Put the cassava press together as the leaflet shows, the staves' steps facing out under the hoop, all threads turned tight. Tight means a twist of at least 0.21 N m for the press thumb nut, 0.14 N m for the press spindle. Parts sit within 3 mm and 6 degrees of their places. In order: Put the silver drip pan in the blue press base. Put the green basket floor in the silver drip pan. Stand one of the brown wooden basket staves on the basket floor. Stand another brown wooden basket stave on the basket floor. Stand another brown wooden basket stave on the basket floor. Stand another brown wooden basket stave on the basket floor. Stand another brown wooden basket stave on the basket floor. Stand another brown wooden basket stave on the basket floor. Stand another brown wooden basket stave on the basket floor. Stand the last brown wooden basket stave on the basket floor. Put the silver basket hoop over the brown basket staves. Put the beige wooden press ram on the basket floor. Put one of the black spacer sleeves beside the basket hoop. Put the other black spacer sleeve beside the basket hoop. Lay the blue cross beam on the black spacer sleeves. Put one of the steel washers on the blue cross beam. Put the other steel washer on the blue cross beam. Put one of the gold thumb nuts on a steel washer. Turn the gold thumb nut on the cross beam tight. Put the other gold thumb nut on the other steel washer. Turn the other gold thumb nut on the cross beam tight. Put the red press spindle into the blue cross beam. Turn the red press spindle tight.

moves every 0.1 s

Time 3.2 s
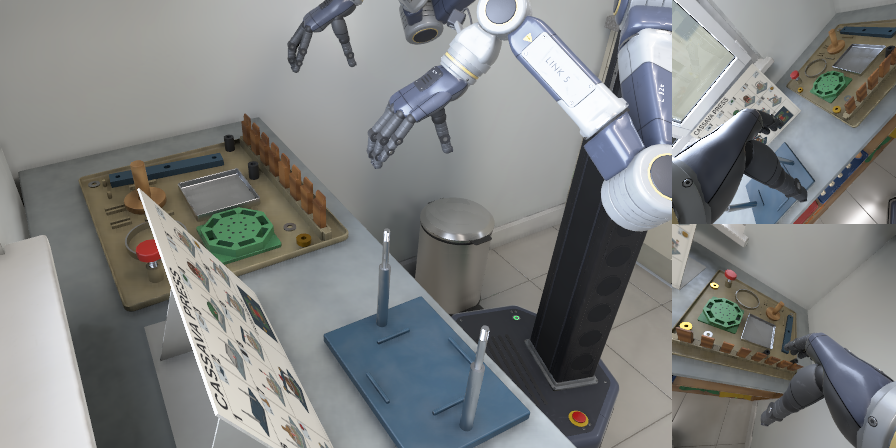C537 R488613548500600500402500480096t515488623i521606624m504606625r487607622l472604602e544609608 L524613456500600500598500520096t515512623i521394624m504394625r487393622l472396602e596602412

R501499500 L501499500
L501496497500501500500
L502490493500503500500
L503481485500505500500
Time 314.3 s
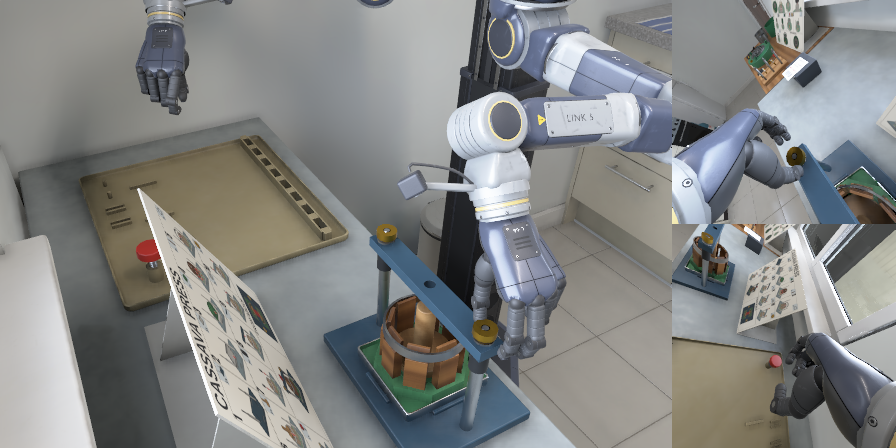C537 R427612491500600500502500400020t516523606i517571608m506543574r490541566l479539560e441576591 L544628374499600500464500593044t519488625i524428626m507428625r490460566l479461560e608587427

L514500483500485500500t492496499
L504500481500486500500t496491499
L498500483t501489499
L496499488500497500500t505490500
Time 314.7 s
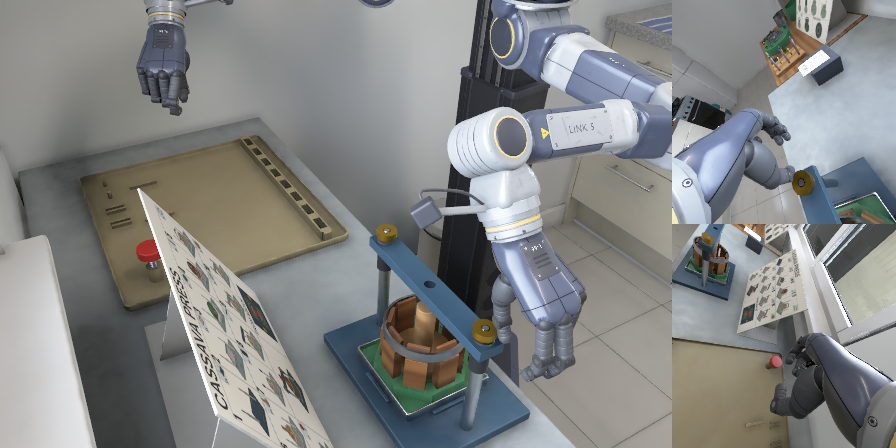C537 R427612490500600500503500400020t516523606i517571608m506543574r490541566l479539560e441576590 L547628366499600500450500587036t511480624i524428626m507428625r490460566l479461560e604587425

Lt506494500
Lt503499501
L502499502
Lt501502500
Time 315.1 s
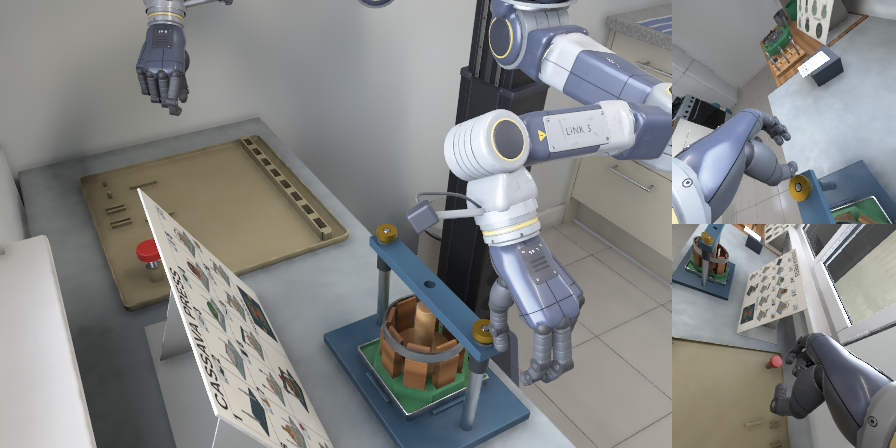C537 R427612491500600500502500400020t516523606i517571608m506543574r490541566l479539560e441576591 L546628365499600500449500586034t515477625i524428626m507428625r490460566l479461560e603587424

hold
Lt500501500
hold
hold
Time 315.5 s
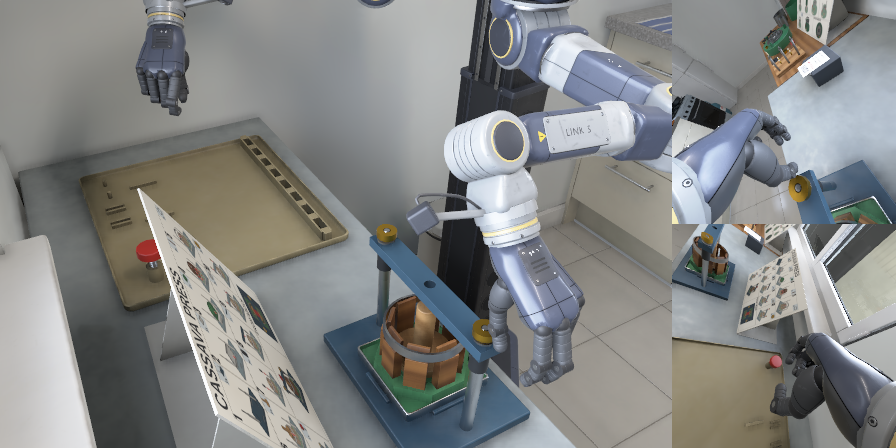C537 R427612490500600500502500400020t516523607i517571608m506543574r490541566l479539560e441576591 L546628365499600500449500586035t515478624i524428626m507428625r490460566l479461560e603587424

L499499504500500499500
L496500505
L487501506
L479501509500501500500
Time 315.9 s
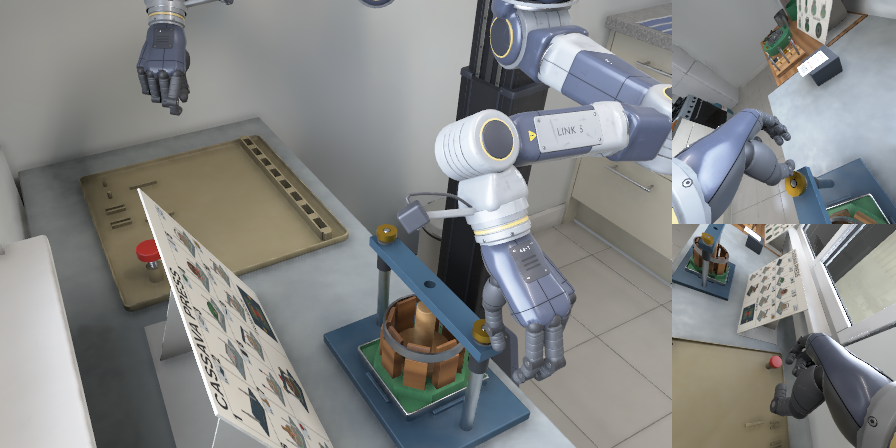C537 R428612490500600500502500400020t516523606i517571608m506543574r490541566l479539560e441576591 L543628366501600500449500586028t512471623i524428626m507428625r490460566l479461560e601587423

L481501516t503506501e490498496
L487501524t504512502
L492501525t504520504
L494501522t502527506i500502500m500502500
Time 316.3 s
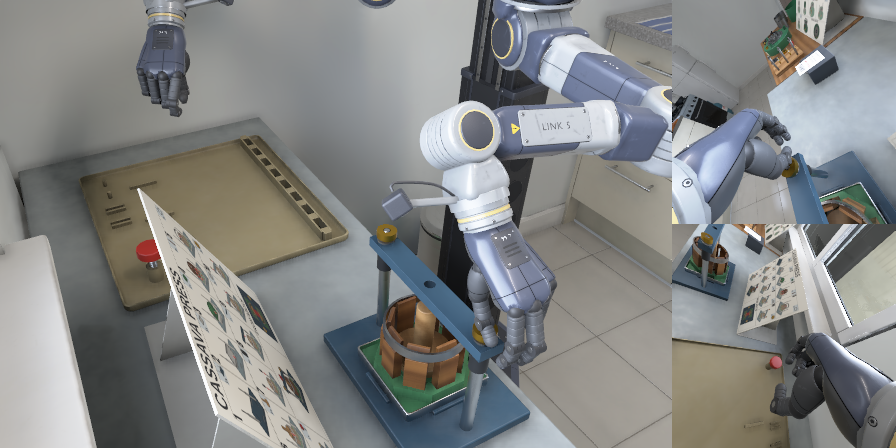C537 R427612490500600500503500400020t516523606i517571608m506543574r490541566l479539560e441576591 L541628372501600499449501586010t519453617i524428626m507428625r490460566l479461560e600586423

L496501519t499535508
L497502518t496525509i500504500m500504500
Lt493519508i500506500m500505500
Lt492518508m500505500
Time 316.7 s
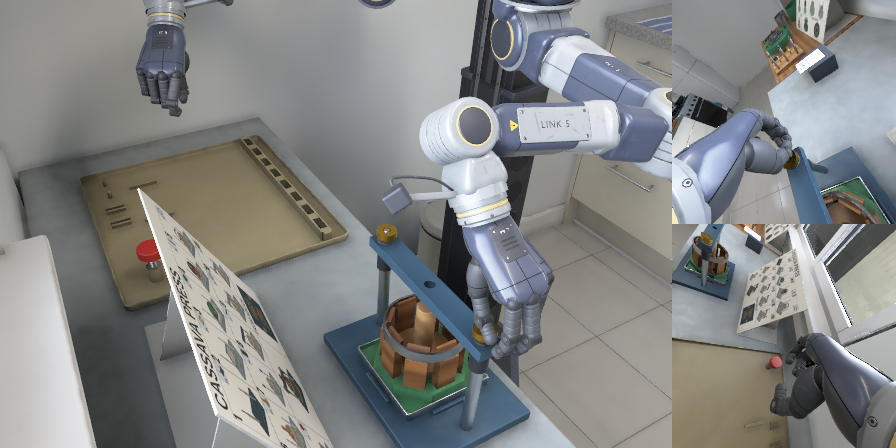C537 R427612490500600500502500400020t516523606i517571608m506543574r490541566l479539560e442576591 L541628374500600499449501586000t523445615i524434626m507433625r490460566l479461560e601587423

Lt492518509i500506500m500505500
L497500510t492519509i500506500m500505500
Lt492519509i500507499m500505500
Lt492517509i500509499m500505500
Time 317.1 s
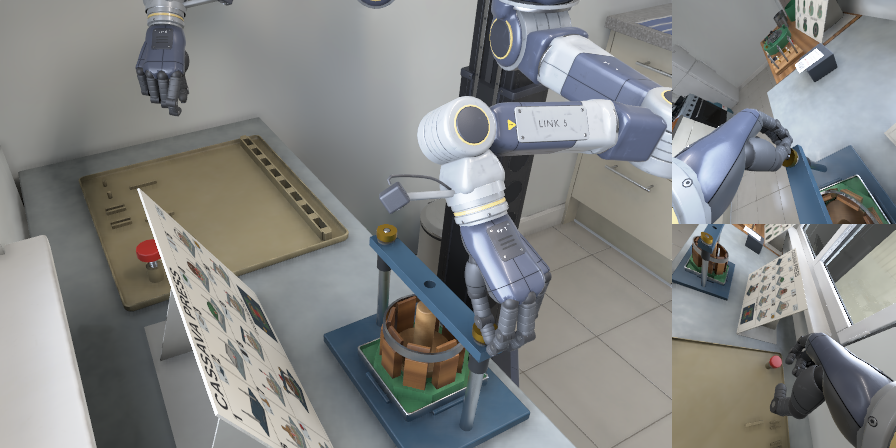C537 R427612490500600500502500400020t516523606i517571608m506543574r490541566l479539560e442576591 L540628374500600499449501586000t523442616i525436626m507439625r490460566l479461560e601587423

Li499509499m500505500
Lt492516508i499510499m500505500
Lt492515508i498512498m500501500
Li498514497
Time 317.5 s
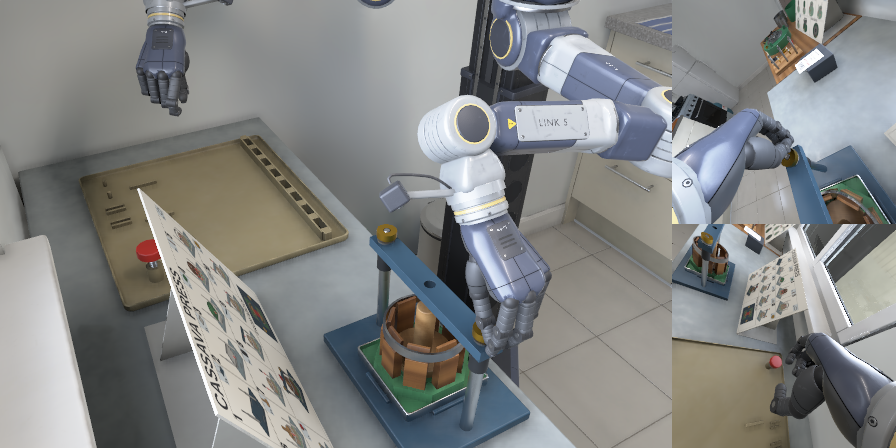C537 R427612490500600500502500400020t516523606i517571608m506543574r490541566l479539560e442576591 L540628374500600499449501586000t523442618i526435628m507442626r490460566l479461560e601587423

Lt493513505i497513496m499505498r500500499l500500499
Lt494501499i495520493m499512495r500500497l500500498
Lt496490492i494525490m499517491l501500497
Lt497488492i494526490m499517491r500500497
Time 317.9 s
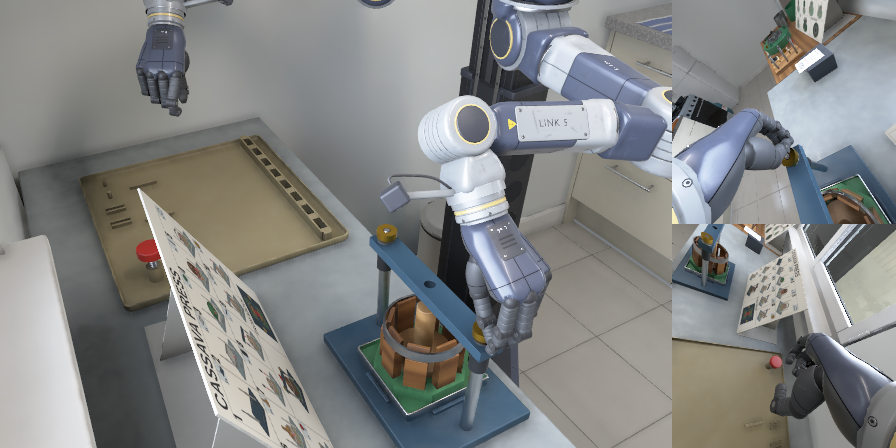C537 R427612490500600500502500400020t516523606i517571608m506543574r490541566l479539560e442576591 L541628375501600499449501586000t522441617i525437627m508444625r490460564l479461558e601587423

Lr500500497l501499497
Li497526490r500500497
Lr500500497l501500498
Lr500500497l500500498
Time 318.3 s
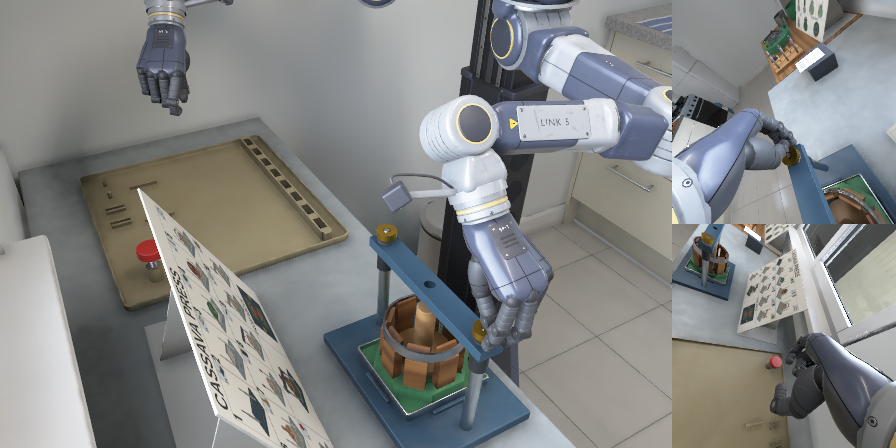C537 R427612490500600500502500400020t516523606i517571608m506543574r490541566l479539560e442576591 L541628375501600499449501586000t520441616i529443626m509445625r490460560l479460555e601587423

Lt499488493i491519492l500500498
Li490515493r500499498l500500498
Lm496516492r500499498l500499498
Li492517493
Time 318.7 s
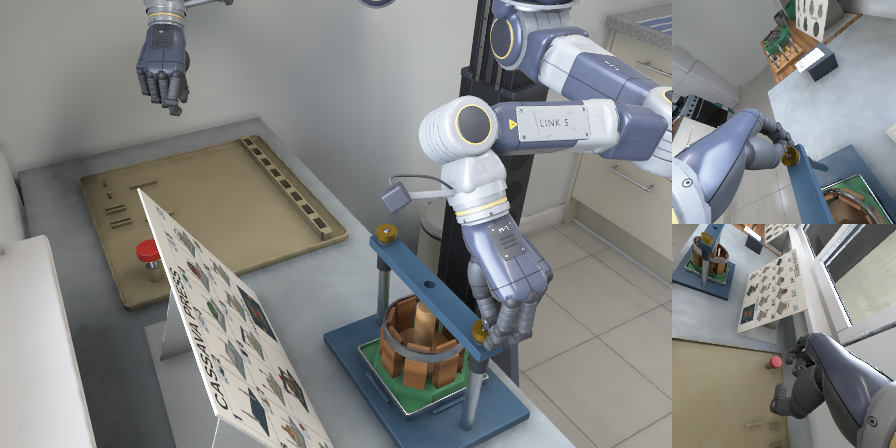C537 R427612490500600500502500400020t516523606i517571608m506543574r490541566l479539560e442576591 L541628375501600499449501586000t517439616i524443626m507445625r491459557l479460552e601587423

L496500507501502500500i495520492r499499499
L496500507501510500500m498516491l500499499
L496500507501519501500r499499499
L496500508501525501500t501491495i493517493m499514493r500499499l500499499e522500510
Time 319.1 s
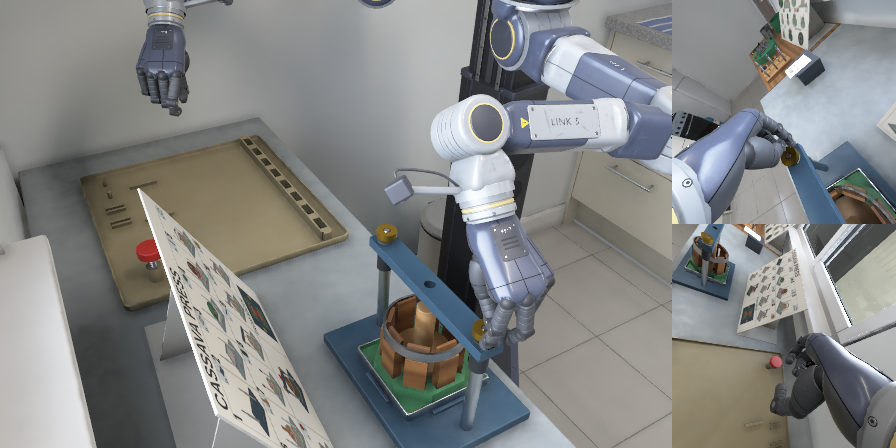C537 R427612490500600500502500400020t516523606i517571608m506543574r490541566l479539560e441576591 L541628375501600500466501594000t516436614i527445626m502450623r490458556l478459551e604587425

L496500508501529500500t501502501i494513495m503507497r500499498l500499498
L497499509501532500500t500511506i496509497m504502500r500499498
L497500508501531501500t500517508i499506498m504499501r500499498l500499498
L496500507501528501500t499519508i499506497m502498500r500499500l500500501
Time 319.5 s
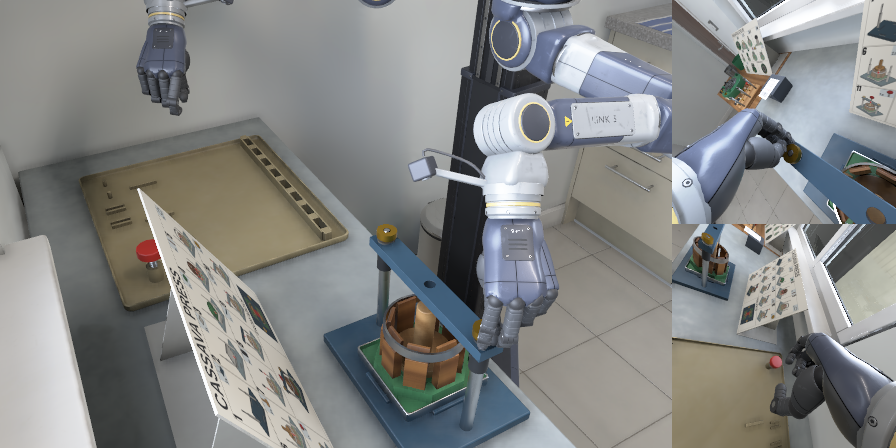C537 R427612490500600500502500400020t516523606i517571608m506543574r490541566l479539560e441576591 L541628375501600499509501600000t517438616i527441627m505449624r490457554l478457549e615589431

L495500507501523501500t499513506i497510496m501501499r500500503l501501503e512503509
L494500508501514501500t500502501i495516494m500507496r500501504l501502504
L495500509t501491494i493522491m499512493l501501502
Lt502490494i493522491r500499500
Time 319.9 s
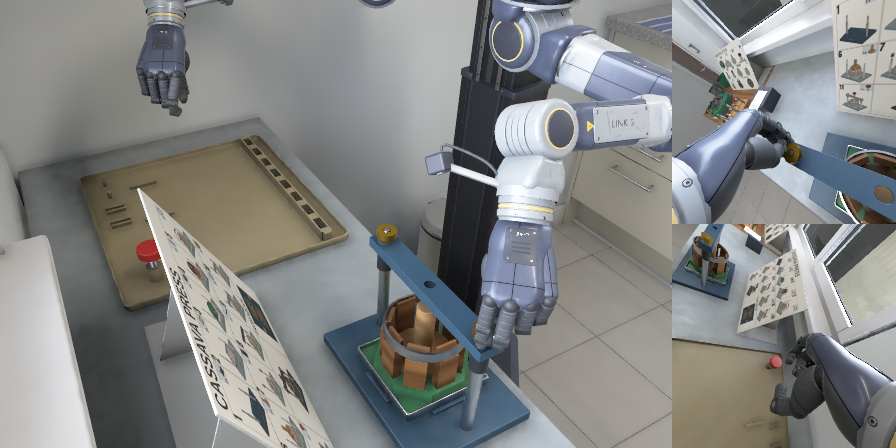C537 R427612490500600500502500400020t516523606i517571608m506543574r490541566l479539560e441576591 L541628374501600499524500597000t517438615i525441627m507450623r490458558l478459553e618589433

Ll500499499
Li496523490r500499498
L495499509501502500500i496524490
Ll500500499
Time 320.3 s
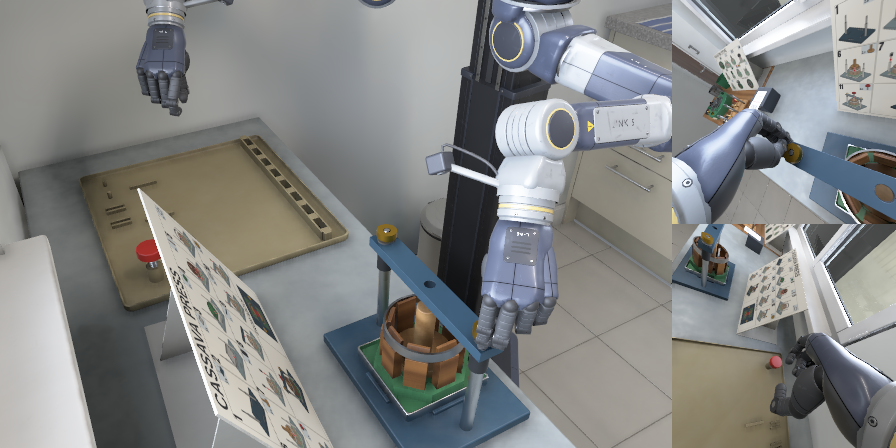C537 R427612490500600500502500400020t516523607i517571608m506543574r490541566l479539560e442576591 L541628374501600499524500597000t518438615i527442627m507451623r490457556l478458551e619589434

hold
L500498503500500500500m498511494
Lt499490493i490520491
Li490519492
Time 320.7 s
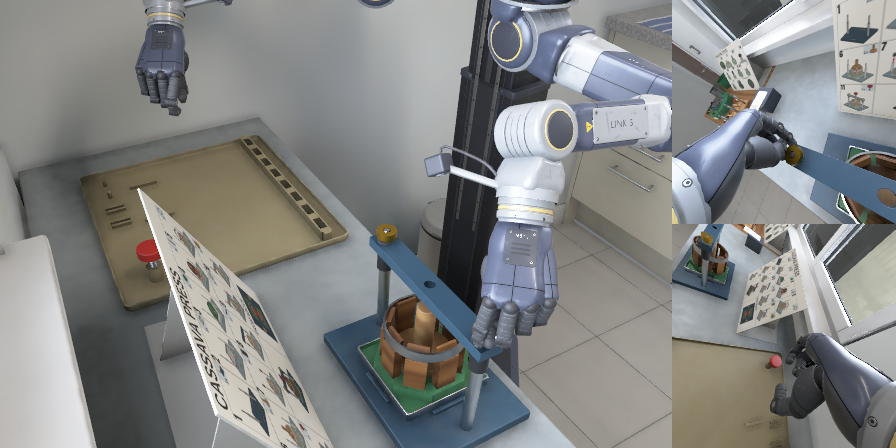C537 R427612491500600500502500400020t516523607i517571608m506543574r490541566l479539560e442576591 L541628374502600499524501597000t518437615i528445626m505456620r490457556l478458551e618589433

L500498506t501491494
hold
L501499502500500500500
hold
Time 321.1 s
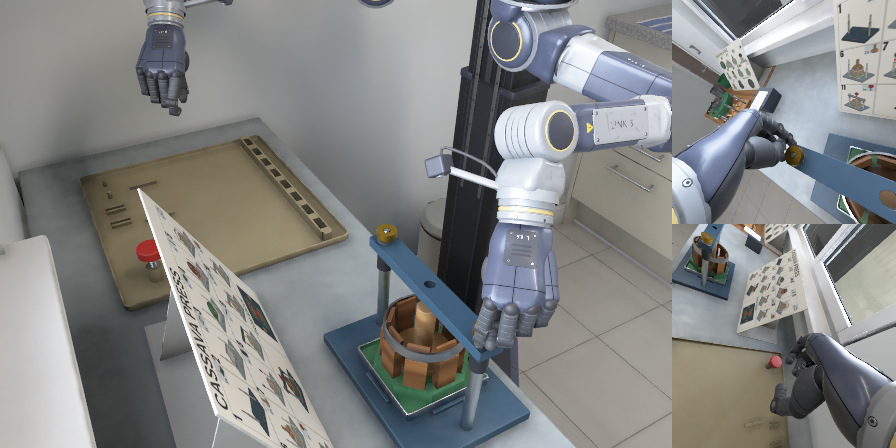C537 R427612490500600500502500400020t516523606i517571608m506543574r490541566l479539560e441576591 L541628373501600499524501597000t518436614i528447626m505458619r490457556l478458551e618589433

L501498504
Lt501493495m500503498
Li492517492
Lt500496498i493515493m500501499
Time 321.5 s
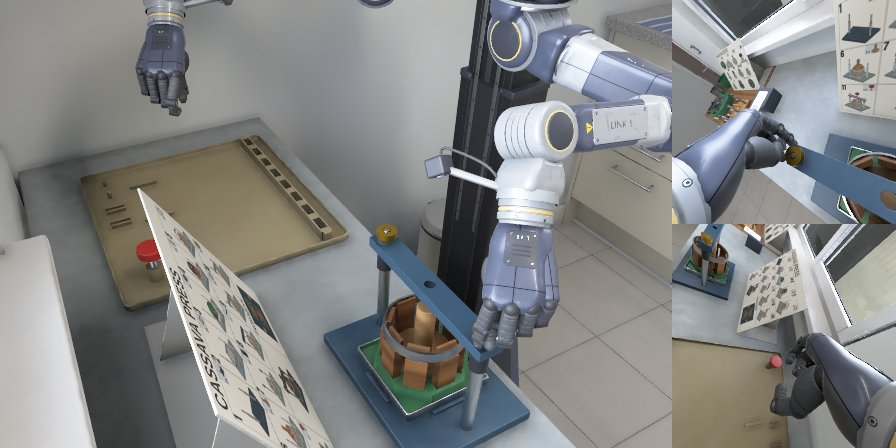C537 R427612490500600500502500400020t516523606i517571608m506543574r490541566l479539560e441576591 L541628373501600499524501597000t518435614i529447625m505458619r490457556l478458551e618589433

Lt498513505i494504496m500489503r499500503l501501503
Lt497533510i497486500m501480505r500503505l501502507
Lt497539511i496480501m500475506r500502509l500502505
Li498485500
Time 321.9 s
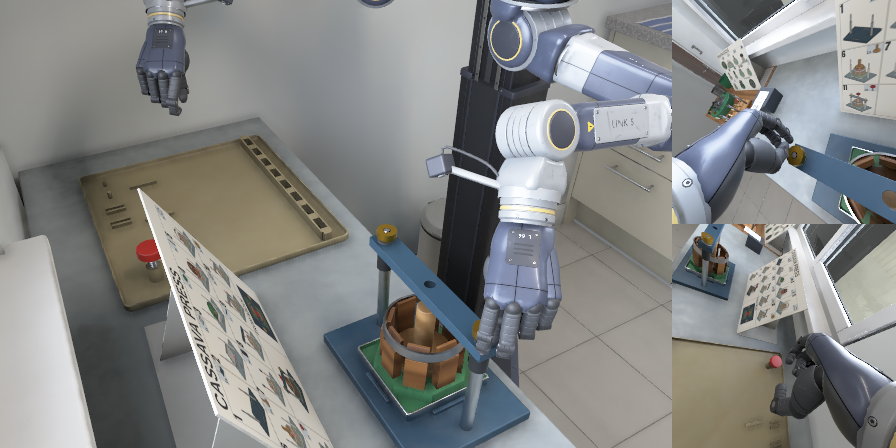C537 R427612491500600500502500400020t516523606i517571608m506543574r490541566l479539560e441576591 L542628373501600498523501597000t517446617i526436625m505442623r490460562l478460556e618589433

Lt497540508i498492499m500486502r500500504l500500502
Lt498544507i499498500r500500502
Lt499548505m501497500
Lt504544503i499500501l501500501
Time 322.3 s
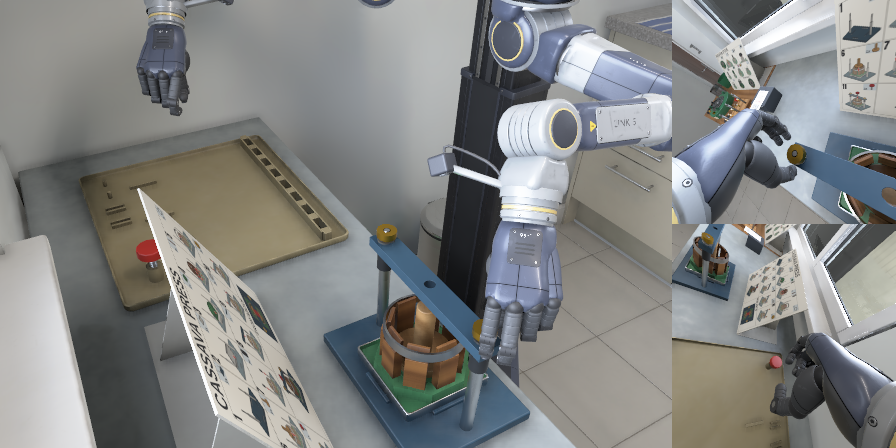C537 R427612491500600500502500400020t516523606i517571608m506543574r490541566l479539560e441576591 L542628374501600499524501597046t513489625i525428625m506428625r490460566l478460558e619589433

Lt505516499l501500501
Lt501489500
Lt499481501
Lt499484500
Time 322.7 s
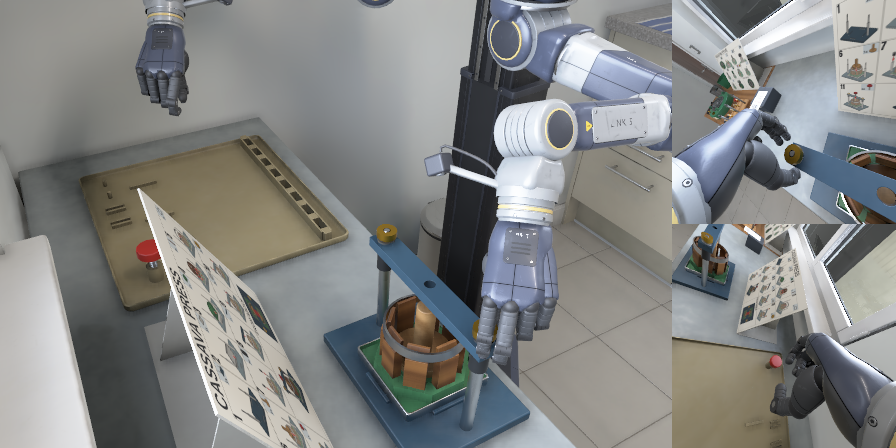C537 R427612490500600500502500400020t516523606i517571608m506543574r490541566l479539560e441576591 L541628374502600499524501597041t515484624i524428626m506428625r490460566l479461559e618589433

L500499504t500499500i500502500m500502500
L497499509501501501500t500496500
L496500510501502501500t500496500
hold
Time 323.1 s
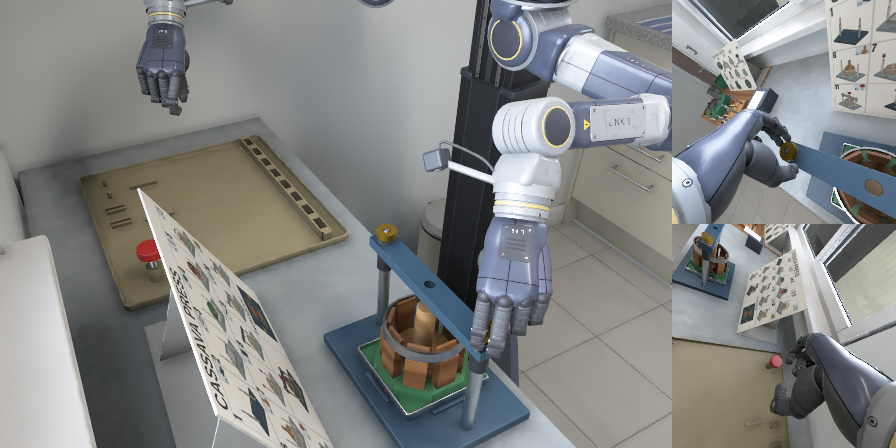C537 R427612491500600500502500400020t516523606i517571608m506543574r490541566l479539560e441576591 L540628376501600500526500597034t515479624i524430626m506430625r490460566l479461559e618590434

L500499502t500498500i500501500m500501500
Lt500494499i500504499m500503499r500500498l500500499
Lt500495500i500506500m500504500r500500499l500500501
Li500505500m500504501
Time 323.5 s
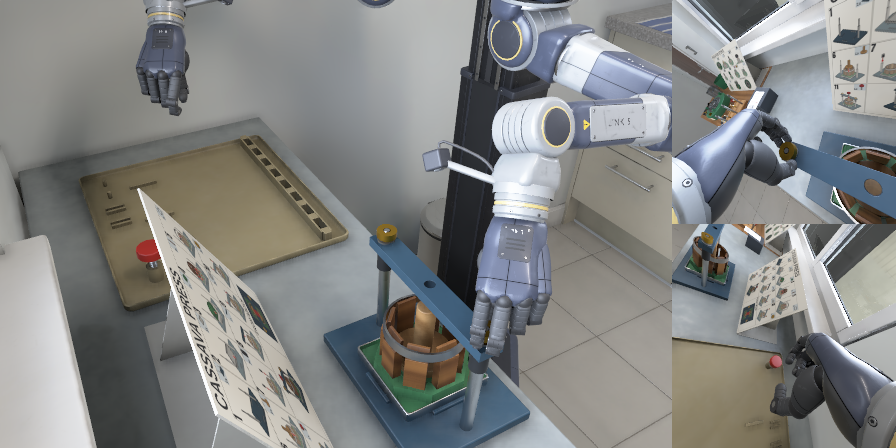C537 R427612491500600500502500400020t516523606i517571608m506543574r490541566l479539560e441576591 L540628376501600500526500597026t515475624i524434626m506433625r490460565l479461559e618590434

Lt500502500i500502500m500503501r500500501
Li500499499m500505500
Lt500499500i500502500m500501500
Lt501487498i499507499m500505498r500500499l500500499
Lt502476494i498513497m500510496r500500497l500500497
Lt502473491i498514495m500513494l501500497
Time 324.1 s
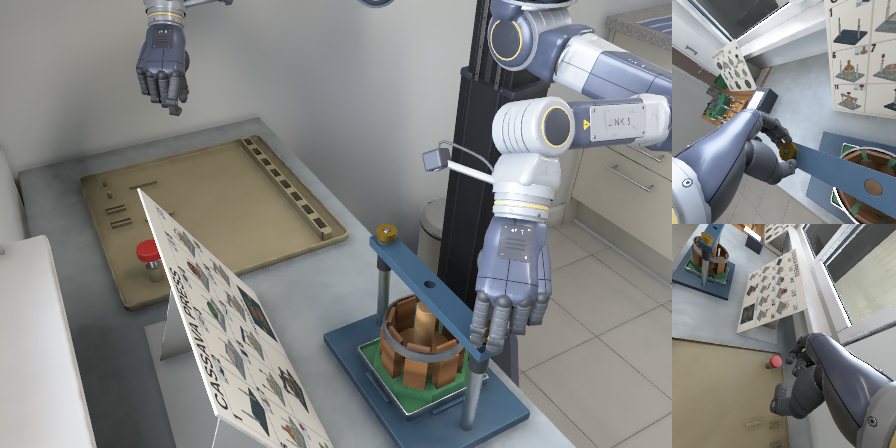C537 R427612491500600500502500400020t516523606i517571608m506543574r490541566l479539560e441576591 L540628376501600500526500597023t515473624i524435626m506436625r490460566l479461559e618590434

Li498515495r500500497
Lt502473490i498516495m499515494r500500497l501499498
Ll500500498
Lr500500497l500500498
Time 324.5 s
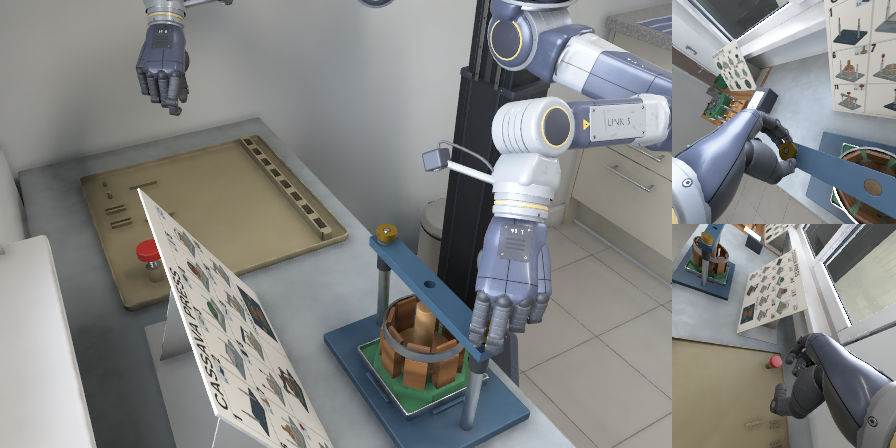C537 R427612491500600500502500400020t516523606i517571608m506543574r490541566l479539560e441576591 L540628376501600500525500597021t516472624i524436626m506437625r490460561l479460556e618590434

Lt502473490r500500497l500500498
hold
Lr500499497l500499498
hold
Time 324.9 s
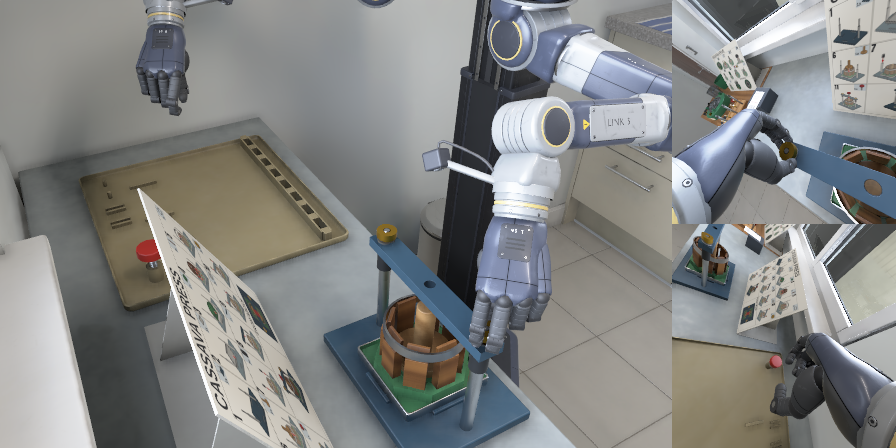C537 R427612491500600500502500400020t516523606i517571608m506543574r490541566l479539560e441576591 L540628376501600500525500597021t516472624i525436626m506437625r490459558l479459553e618590434

Lt502472489i497516494m499515493l500499498
L500499501500504500500t502471489r499499499
L500499501500512500500t502470488i497517494l500499499
L500499501500519500500t502469488m500515493r500498499
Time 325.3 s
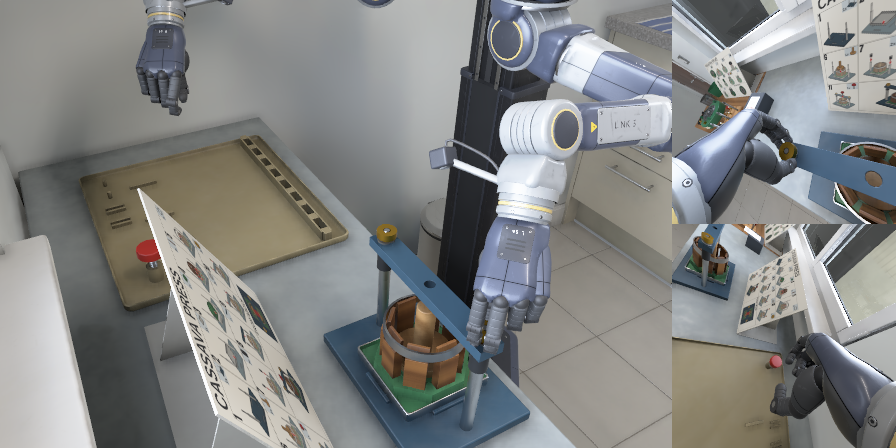C537 R427612491500600500502500400020t516523606i517571608m506543574r490541566l479539560e441576591 L540628376501600500537500593020t516472624i525437625m506437625r490458556l478458551e619591434

L501499502500524500500m500516493e508503507
L501499502500527500500t503468487i497517494
L501499502500528500500t503466486i496519493m499517492
L500499502500529501500
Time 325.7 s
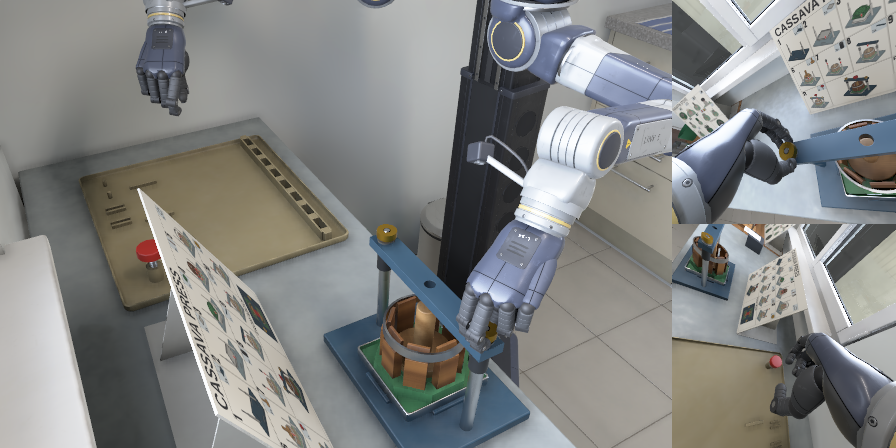C537 R427612490500600500502500400020t516523606i517571608m506543574r490541566l479539560e441576591 L540628376501600500567499574020t516472624i525437626m507437625r490457556l478458551e622593437

L501499502500529500500
L501499502500527500500e493503495
L501499502500523500500
L501499502500517500500
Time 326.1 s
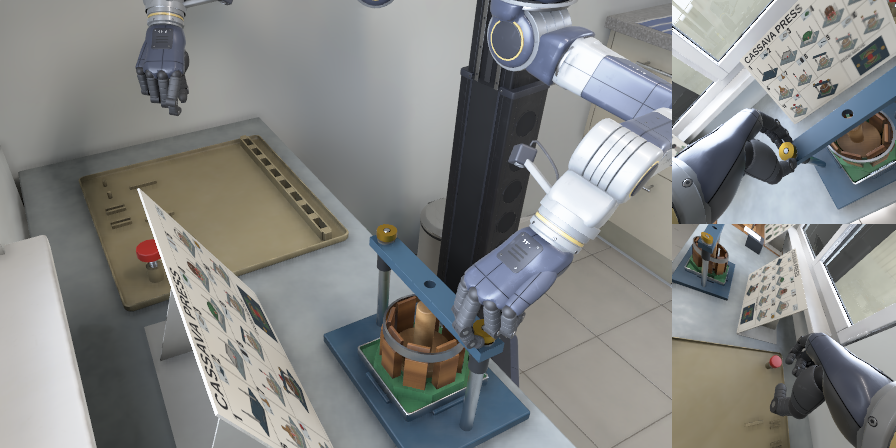C537 R427612490500600500502500400020t516523607i517571608m506543574r490541566l479539560e441576591 L540628376500600500592500540020t516472624i524436626m506437625r490457556l478458551e620595436

L501499502500508500500
hold
hold
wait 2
L501499502500505500500
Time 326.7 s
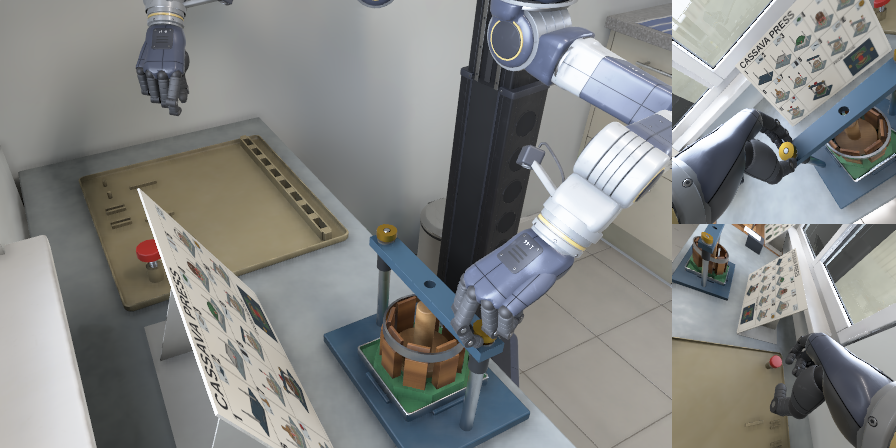C537 R427612491500600500502500400020t516523606i517571608m506543574r490541566l479539560e441576591 L540628376500600500594500535020t516472624i524436626m506437625r490457556l478458551e619596435

L501499502500511500500
L501499502500513499500
L501499502500512499500
L501499502500507500500
